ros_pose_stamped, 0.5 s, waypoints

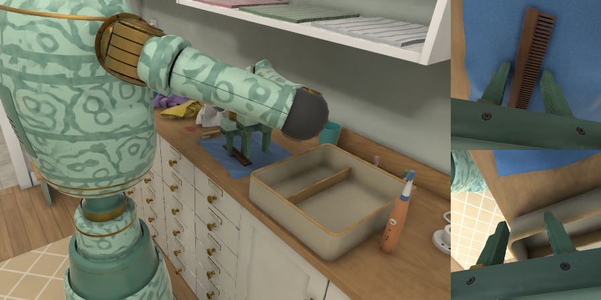R 377 -221 121, 1 -1 -100, 99 -14 1, 48. L 443 -52 17, 0 0 -100, 99 -13 0, 42. Base. Camera -200 -851 600, 52 70 -49, 81 -58 3
right_pose: {position: {x: 0.3769, y: -0.2209, z: 0.1211}, orientation: {x: 0.756, y: 0.655, z: 0.001, w: 0.006}}
right_gripper: {position: 0.0482}
left_pose: {position: {x: 0.4433, y: -0.0521, z: 0.0170}, orientation: {x: 0.753, y: 0.658, z: -0.001, w: 0.001}}
left_gripper: {position: 0.0421}
base: {forward: 0.0000, left: 0.0000, turn_left: 0.000}

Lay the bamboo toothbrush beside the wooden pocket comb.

right_pose: {position: {x: 0.3768, y: -0.2208, z: 0.1212}, orientation: {x: 0.756, y: 0.655, z: 0.001, w: 0.006}}
left_pose: {position: {x: 0.4433, y: -0.0473, z: 0.0408}, orientation: {x: 0.753, y: 0.658, z: -0.001, w: 0.001}}
